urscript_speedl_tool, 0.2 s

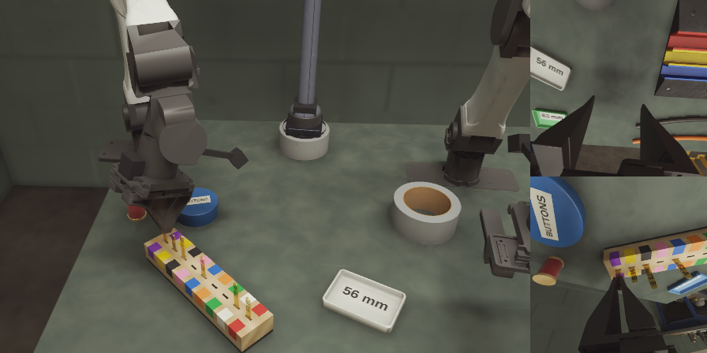R -145 517 591, -29 92 -25, 66 0 -75, 8. L 315 466 468, -2 100 2, 98 3 -19, 75. Camera 583, 0 59 81, 100 0 0

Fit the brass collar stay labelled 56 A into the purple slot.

speedl(in_tool([0.012, 0.000, 0.027, -0.02, -0.01, 0.01]), a=5) # right
rq_move(244) # right
speedl(in_tool([0.000, 0.000, 0.000, 0.00, 0.00, 0.00]), a=5) # left
rq_move(0) # left
